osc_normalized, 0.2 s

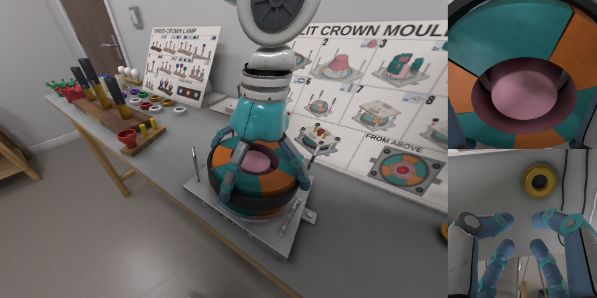R 317 -282 150, 0 0 -100, -97 -23 0, 27, tips 0 -20 123, 21 0 123, 0 20 123, -21 0 123. L 363 5 58, -1 -1 -100, 91 -41 0, 126, tips 0 86 114, 87 0 114, 0 -87 114, -88 0 113. Base. Head 11 38. Camera 161 17 250, 77 16 -62, 20 -98 0

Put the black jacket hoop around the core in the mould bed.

[0.000, 0.000, 0.000, 0.000, 0.000, 0.000, 0.57, 0.000, 0.000, 0.000, 0.000, 0.000, 0.000, 0.000, 0.000, 0.000, 0.000, 0.000, 0.000, 0.002, -0.002, -0.046, 0.000, 0.000, 0.000, -1.00, 0.000, 0.000, 0.000, 0.000, 0.000, 0.000, 0.000, 0.000, 0.000, 0.000, 0.000, 0.000, 0.000, 0.000, 0.000, 0.000, 0.000]
